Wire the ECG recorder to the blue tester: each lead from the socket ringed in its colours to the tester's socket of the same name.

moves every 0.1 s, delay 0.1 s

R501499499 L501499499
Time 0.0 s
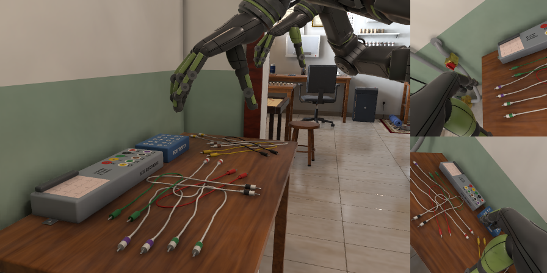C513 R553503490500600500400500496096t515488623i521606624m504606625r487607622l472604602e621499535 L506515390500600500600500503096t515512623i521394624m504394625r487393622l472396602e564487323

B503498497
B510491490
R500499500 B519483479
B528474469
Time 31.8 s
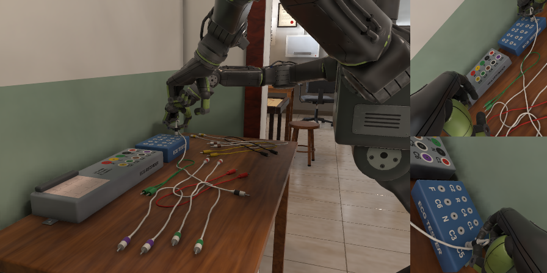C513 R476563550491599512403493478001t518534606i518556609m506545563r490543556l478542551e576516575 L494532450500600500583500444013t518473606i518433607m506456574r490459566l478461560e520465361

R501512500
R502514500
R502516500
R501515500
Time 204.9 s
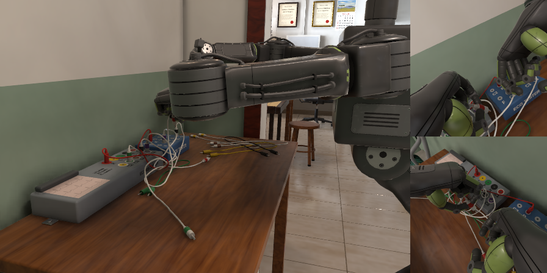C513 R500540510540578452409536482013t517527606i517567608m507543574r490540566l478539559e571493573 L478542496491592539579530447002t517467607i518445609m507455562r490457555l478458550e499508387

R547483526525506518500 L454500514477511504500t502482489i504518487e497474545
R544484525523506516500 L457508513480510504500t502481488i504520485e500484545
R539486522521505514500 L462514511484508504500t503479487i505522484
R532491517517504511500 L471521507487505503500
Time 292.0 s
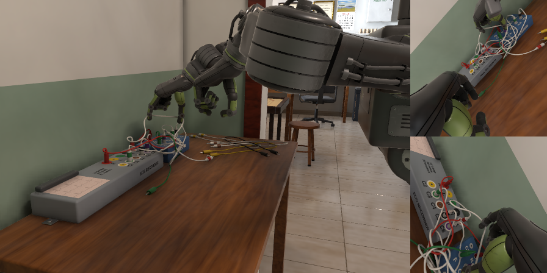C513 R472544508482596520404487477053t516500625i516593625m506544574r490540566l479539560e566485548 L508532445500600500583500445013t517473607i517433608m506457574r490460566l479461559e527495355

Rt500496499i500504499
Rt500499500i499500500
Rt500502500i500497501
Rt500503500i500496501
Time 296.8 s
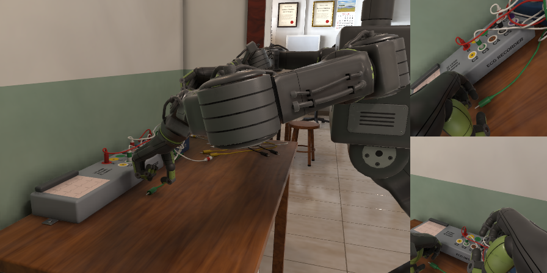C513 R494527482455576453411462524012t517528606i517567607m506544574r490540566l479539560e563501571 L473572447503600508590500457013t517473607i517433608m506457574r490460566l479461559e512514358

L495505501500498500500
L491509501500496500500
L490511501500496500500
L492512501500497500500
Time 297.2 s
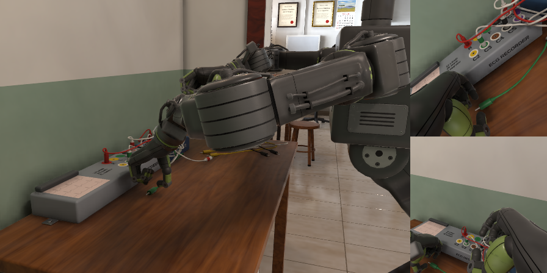C513 R494527482455576453411462524012t517528606i517567607m506544574r490540566l479539560e563501571 L470575448503600508592500461013t517473607i517433608m506457574r490460566l479461559e512515360

L496512500500498500500
L499509500
L500506500
hold
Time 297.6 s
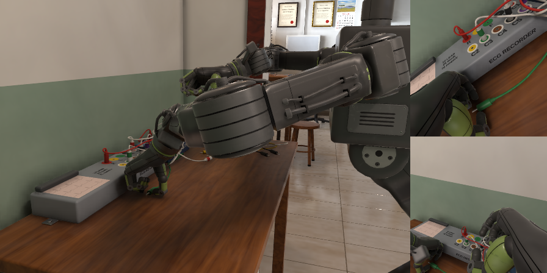C513 R494527482455576453411462524012t517528606i517567607m506544574r490540566l479539560e563501571 L468580448504600508593500463013t517473607i517433608m506457574r490460566l479461559e511517362

L501500500
hold
hold
hold
hold
Li500501500
L501500500
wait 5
L501501500
hold
hold
L501500500t500495500i500505500
hold
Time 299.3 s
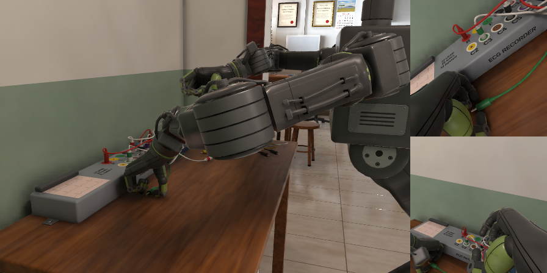C513 R494527482455576453411462524012t517528606i517567607m506544574r490540566l479539560e563501571 L468581448503600508593500463013t517473606i517434607m506457574r490460566l479461559e511518362

hold
Li500505500
hold
L501501500t500498500i500504500
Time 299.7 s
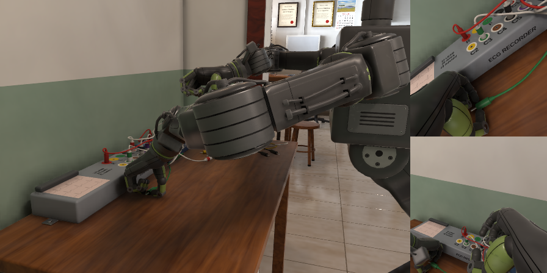C513 R494527482455576453411462524012t517528606i517567607m506544574r490540566l479539560e563501571 L468581448503600508593500463005t517468606i518439607m506457574r490460566l479461559e511518362

Lt500497500i500504500
Lt500498500i500504500
Lt500500499i500501499
L502500500t501496497i501504497m500500497r500500498l500500498
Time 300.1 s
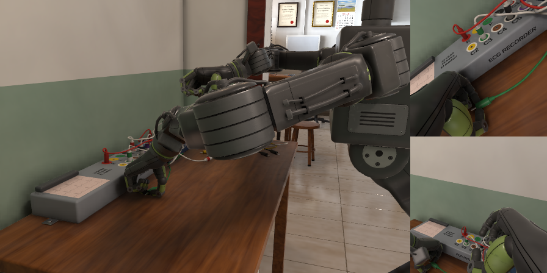C513 R494527482455576453411462524012t517528606i517567607m506544574r490540566l479539560e563501571 L468581448503600509593500463002t517466606i518442608m506457574r490460566l479461559e511518362

Lt501492496i501507496r500500497
L501500500m500500497l501500497
Lt501492497i501508497m500500497r500500497
L501500500m500500497r500500497l501499498
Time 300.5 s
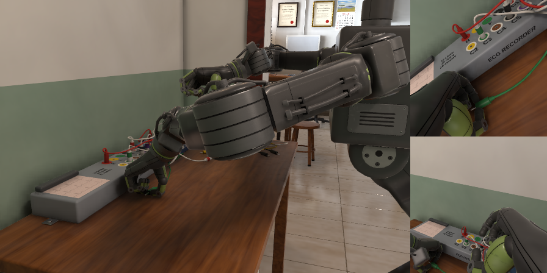C513 R494528482455576453411462524012t517528606i517567607m506544574r490540566l479539560e563501571 L468581448503600508593500463001t517466605i519443606m507456571r490460563l479461557e511518362

Lm500500497l501499498
L501501500t501492496m500500497r500500497l500500498
Lm500500497l500500498
hold
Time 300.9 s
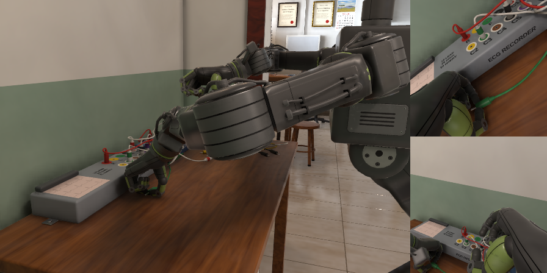C513 R494527482455576453411462524012t517528606i517567607m506544574r490540566l479539560e563501571 L468581448503600509593500463000t518465606i519444607m507456568r490460560l479460554e511518362

Lm500500497r500499498l500499498
hold
L501500500
Lm500499499r500499499l500499499
hold
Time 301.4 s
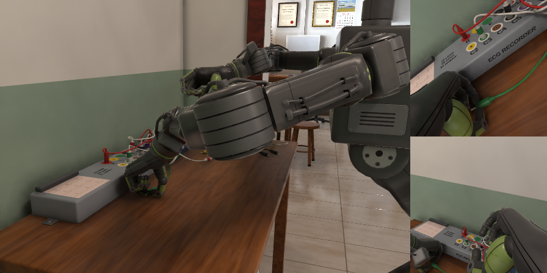C513 R494527482455576453411462524012t517528606i517567607m506544574r490540566l479539560e563501571 L468581448503600509593500463001t518465605i519444607m507456563r490459557l478459552e511518362

hold
Rt499493501i499506500 L501498500r499499499
L501494500
Rt499495500 L501488501
Rt500499499 L501481501500500499500
L502473501502502495500
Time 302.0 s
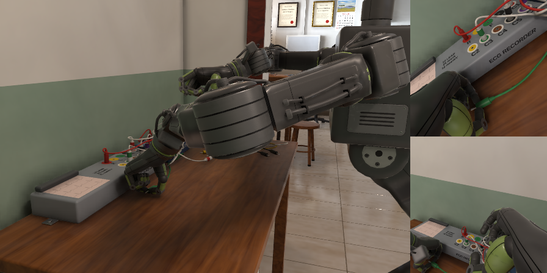C513 R494528482455576453411462524022t517521607i517572607m506544574r490540566l479539560e563501571 L468579448504600508593500463001t518465605i519443607m507455563r490458556l478458551e511517361

L503468502505505491500
L504466503508508486500
L506467504510510481500
R499501496 L507471506511511478500
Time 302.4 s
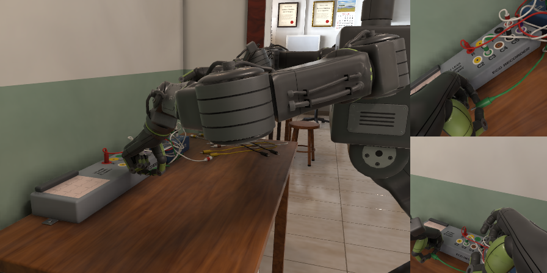C513 R494527482455576453411462524021t517522606i517573607m506544574r490540566l479539560e563501571 L470567449517598514589491456001t518465605i519443607m507455563r490458556l478458551e512512359

R497504490 L507477507511512476500
R493508481 L507483507510513476500t501492497i502509496r500499499
R489511473 L508488507509512476500
R486513465e470511469 L509489507507511477500
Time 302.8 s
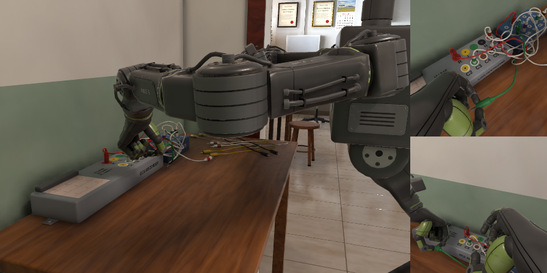C513 R492529477455576453411462524021t517522606i517573607m506544574r490540566l479539560e558503568 L474556452551583521573471439001t518465606i519444607m507455563r490458556l478458551e509511362

R485515462e470511465 L509487507506511478500
R487514464e475511468 L507486506505510481500
R489512469499500501500e481511472 L506487505504508485500
R492508478 L505489504502505490500
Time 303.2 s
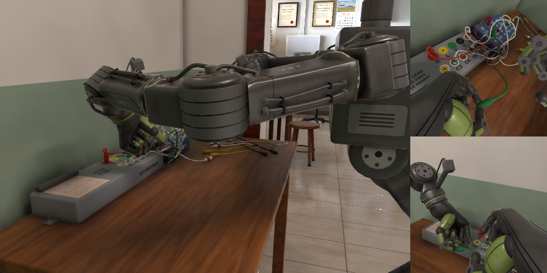C513 R485536462455576453410462523021t517522606i517573607m506544574r490540566l479539560e546508554 L478551454578560518551457425001t517466606i520444608m507455563r490457556l478458551e505514372

R496505487 L504493503501503493500
R499502495
R501499499 L502499501500501499500
hold
